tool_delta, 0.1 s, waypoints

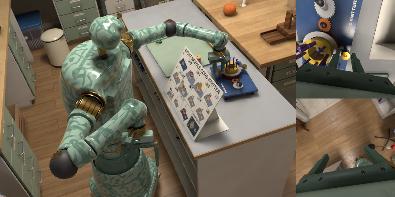R -145 957 690, -1 91 -42, -100 -1 -1, 110. L 259 1149 1427, 0 100 0, -99 0 -10, 35. Base. Camera 1241, -8 68 73, 99 12 0

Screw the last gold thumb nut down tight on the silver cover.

R500499500 L500500500500500442500 B500500500
